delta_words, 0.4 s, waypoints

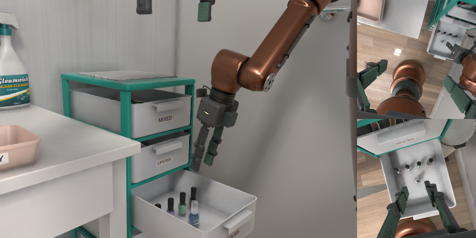R 76 305 799, -19 97 18, 68 0 74, 46. L -4 -45 561, 0 100 0, 68 0 74, 138. Camera 956, 1 23 97, 100 -3 0

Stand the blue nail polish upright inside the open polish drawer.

done
